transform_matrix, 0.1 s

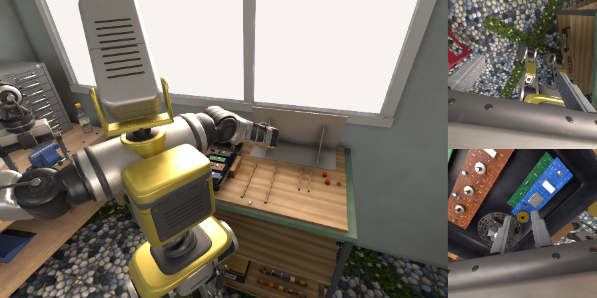R 302 -282 90, 0 0 -100, -99 11 0, 27. L 290 230 370, 0 0 -100, 0 -100 0, 110. Base. Camera -480 136 768, 68 -48 -56, -60 -80 -5
right matrix: -0.108 -0.994 0.001 0.302 -0.994 0.108 0.001 -0.282 -0.001 -0.001 -1.000 0.090; gripper: 0.027
left matrix: 1.000 0.001 0.003 0.290 0.001 -1.000 0.000 0.230 0.003 0.000 -1.000 0.370; gripper: 0.110
base: 0.000 0.000 0.000

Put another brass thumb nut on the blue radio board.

right matrix: 0.057 -0.998 -0.004 0.306 -0.998 -0.057 0.013 -0.305 -0.013 0.003 -1.000 0.105; gripper: 0.032
left matrix: 1.000 0.001 0.005 0.290 0.001 -1.000 0.001 0.230 0.005 -0.001 -1.000 0.370
